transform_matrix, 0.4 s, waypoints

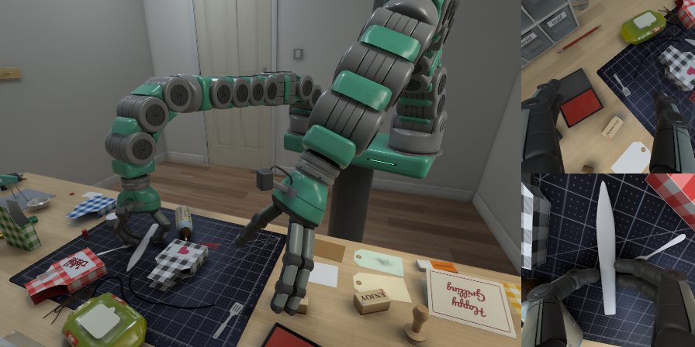R 875 -191 762, 8 4 -100, 63 -78 2, 20, tips 0 -20 129, 12 15 131, -12 19 129. L 874 166 891, 53 -22 -82, -45 -89 -5, 126, tips 0 75 146, 12 -74 147, -12 -74 147. Camera 1112 358 1171, -72 -57 -40, -62 79 -1
right matrix: 0.776 0.626 0.080 0.875 0.625 -0.780 0.037 -0.191 0.086 0.022 -0.996 0.762; gripper: 0.020; thumb: 0.000 -0.020 0.129; index: 0.012 0.015 0.131; middle: -0.012 0.019 0.129
left matrix: 0.718 -0.448 0.533 0.874 -0.394 -0.892 -0.220 0.166 0.574 -0.052 -0.817 0.891; gripper: 0.126; thumb: 0.000 0.075 0.146; index: 0.012 -0.074 0.147; middle: -0.012 -0.074 0.147

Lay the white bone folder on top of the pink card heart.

right matrix: 0.776 0.625 0.082 0.874 0.624 -0.780 0.039 -0.191 0.088 0.020 -0.996 0.757; gripper: 0.010; thumb: 0.000 -0.017 0.130; index: 0.012 0.009 0.131; middle: -0.012 0.013 0.130
left matrix: 0.718 -0.448 0.532 0.874 -0.394 -0.892 -0.220 0.166 0.574 -0.052 -0.817 0.891
